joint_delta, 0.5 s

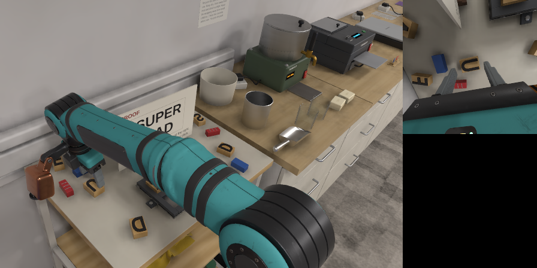R joints -3 14 92 -10 74 -91, 795 -2 58, 2 -17 -98, -99 -12 0, 63. Camera 149 295 759, 53 -59 -61, -68 -73 11

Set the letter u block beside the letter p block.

R500501503498494495500
